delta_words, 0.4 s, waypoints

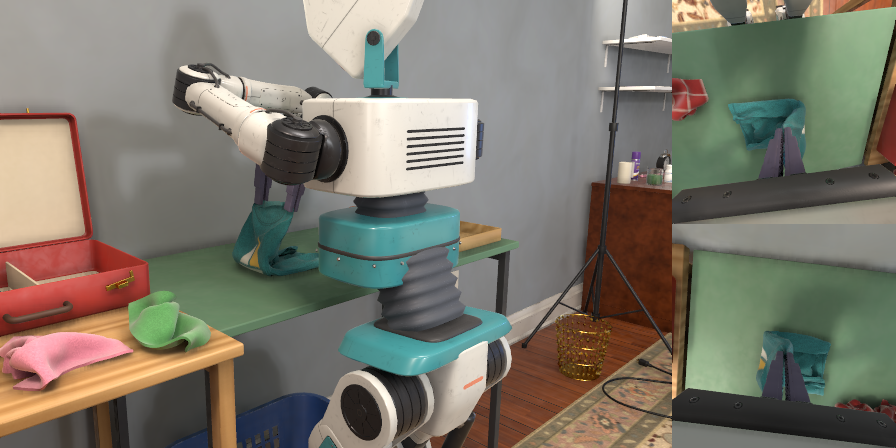R -194 249 1508, -12 99 -1, 73 10 68, 5. L -109 250 1416, -25 96 12, -72 -10 -68, 4. Base. Camera 421, 0 20 98, 100 0 0

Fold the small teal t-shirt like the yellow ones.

R right 27 down 16 away 24 tipleft 1 open 2 L right 27 down 16 away 24 tipaway 0 close 3 B500500500
